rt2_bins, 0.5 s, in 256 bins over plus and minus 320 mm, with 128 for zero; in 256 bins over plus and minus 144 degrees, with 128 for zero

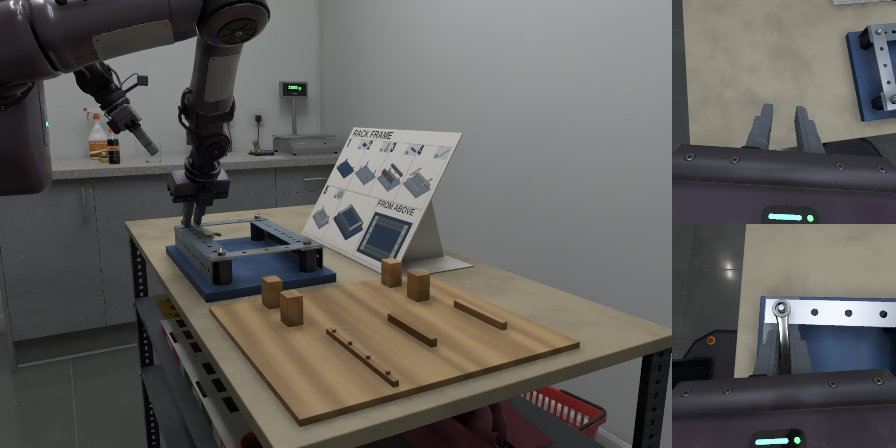R 387 140 87, -7 57 -82, 99 11 0, 12. L 361 429 215, 56 -11 -82, -20 -98 0, 24. Base. Camera 148 -998 309, 44 87 -20, 89 -45 -1

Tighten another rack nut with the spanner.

0 123 128 128 128 128 113 255 128 128 128 128 128 128 199 128 128 128
